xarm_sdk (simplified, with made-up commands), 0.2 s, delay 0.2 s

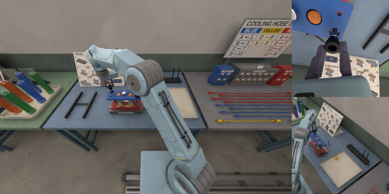R 496 431 209, -1 0 -100, -49 87 0, 29. Base. Head 0 47. Camera 20 185 617, 68 0 -73, 0 -100 0
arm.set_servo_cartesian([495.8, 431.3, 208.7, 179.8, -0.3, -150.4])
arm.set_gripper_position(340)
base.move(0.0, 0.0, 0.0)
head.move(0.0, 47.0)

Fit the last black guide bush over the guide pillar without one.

arm.set_servo_cartesian([495.7, 431.5, 198.4, 179.8, -0.2, -150.3])
arm.set_gripper_position(3)
base.move(-0.1, 0.1, 0.0)
head.move(-0.1, 47.0)
